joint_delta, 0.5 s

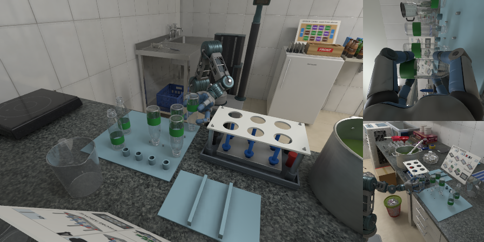R joints 43 -90 16 126 66 -28 -89, 686 8 102, 99 -14 0, 10 70 -71, 66, tips 0 -43 157, 43 0 157, 0 42 157, -43 0 157. Torso joints 348. Base. Camera 1309 201 484, -78 -30 -55, -37 93 1

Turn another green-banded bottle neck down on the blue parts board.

R501498512502508496516485t500507499i492498498m500494499r509498498 B500500500
